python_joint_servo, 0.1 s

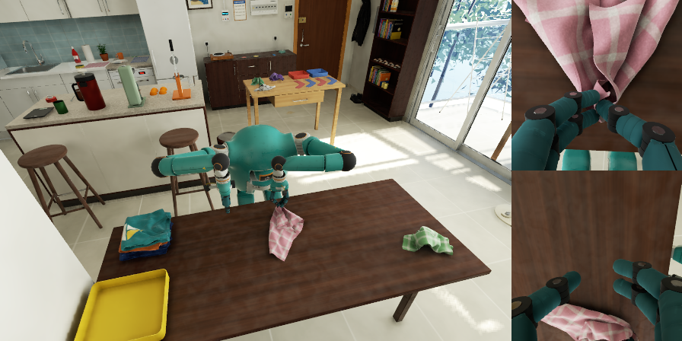R joints 128 86 -66 118 114 -102 -115, 430 -231 172, 0 0 -100, -100 0 0, 33, tips 0 -25 145, 12 25 147, -12 25 147. L joints 127 50 -74 131 -82 89 20, 352 33 59, 7 1 -100, 1 -100 -1, 0, tips 0 9 145, 12 -5 146, -12 -4 147. Torso joints 313. Base. Camera 1296 -240 959, -81 14 -58, 20 98 -5
right.servo_j([2.228, 1.495, -1.149, 2.064, 1.998, -1.782, -1.999])
right.gripper.move(0.033)
right.move_thumb(0.000, -0.025, 0.145)
right.move_index(0.012, 0.025, 0.147)
right.move_middle(-0.012, 0.025, 0.147)
left.servo_j([2.216, 0.864, -1.288, 2.278, -1.427, 1.555, 0.346])
left.gripper.move(0.000)
left.move_thumb(0.000, 0.009, 0.145)
left.move_index(0.012, -0.005, 0.146)
left.move_middle(-0.012, -0.004, 0.147)
torso.move(0.313)
base.move(0.000, 0.000, 0.000)

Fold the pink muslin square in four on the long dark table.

right.servo_j([2.226, 1.495, -1.150, 2.065, 1.996, -1.780, -1.999])
right.gripper.move(0.034)
right.move_thumb(0.000, -0.026, 0.145)
left.servo_j([2.206, 0.853, -1.312, 2.303, -1.438, 1.530, 0.377])
left.move_thumb(0.000, -0.002, 0.140)
left.move_index(0.012, 0.003, 0.143)
left.move_middle(-0.012, 0.005, 0.143)
torso.move(0.314)
